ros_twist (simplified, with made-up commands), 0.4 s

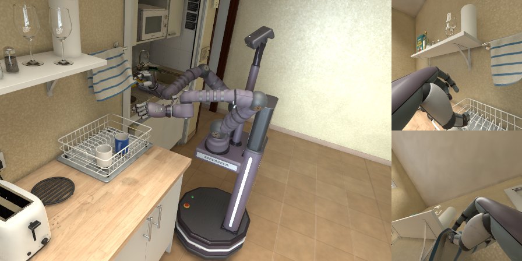R 553 369 410, 39 92 7, -20 1 98, 0, tips 14 32 140, 15 46 142, 7 37 66, -9 36 58, -23 35 52. L 409 545 314, 81 2 -59, -38 -74 -56, 32, tips 15 -8 140, 15 -76 141, 7 -35 80, -9 -32 71, -22 -32 63. Camera -257 1586 933, 28 -83 -48, -91 -39 15

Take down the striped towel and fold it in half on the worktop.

right_twist: {linear: {x: -0.114, y: 0.079, z: 0.117}, angular: {x: 0.00, y: 0.51, z: -0.09}}
right_gripper: {position: 0.000}
right_thumb: {thumb_x: 0.000, thumb_y: 0.000, thumb_z: 0.000}
right_index: {index_x: 0.000, index_y: 0.000, index_z: 0.000}
right_middle: {middle_x: 0.000, middle_y: 0.000, middle_z: 0.000}
right_ring: {ring_x: 0.000, ring_y: 0.000, ring_z: 0.000}
right_little: {little_x: 0.000, little_y: 0.000, little_z: 0.000}
left_twist: {linear: {x: 0.033, y: -0.009, z: 0.058}, angular: {x: -0.24, y: -0.63, z: 0.03}}
left_gripper: {position: 0.032}
left_thumb: {thumb_x: 0.000, thumb_y: 0.000, thumb_z: 0.000}
left_index: {index_x: 0.000, index_y: 0.000, index_z: 0.000}
left_middle: {middle_x: 0.000, middle_y: 0.000, middle_z: 0.000}
left_ring: {ring_x: 0.000, ring_y: 0.000, ring_z: 0.000}
left_little: {little_x: 0.000, little_y: 0.000, little_z: 0.000}
